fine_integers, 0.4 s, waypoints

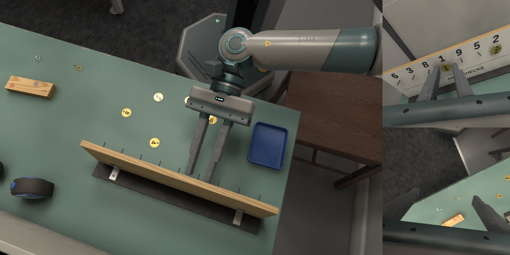R 642 49 220, 0 0 -100, 0 100 0, 128. L 636 574 90, 74 53 -40, 50 -84 -20, 30. Camera 724 662 620, -23 -31 -92, -82 58 1
64165,4911,21991,-1,31396,-29,12800,63604,57372,9014,-22644,-4681,-13791,3037

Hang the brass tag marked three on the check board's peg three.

64129,4965,21983,-2,31405,-13,12800,60104,52517,9014,-23937,-6623,-12910,3037
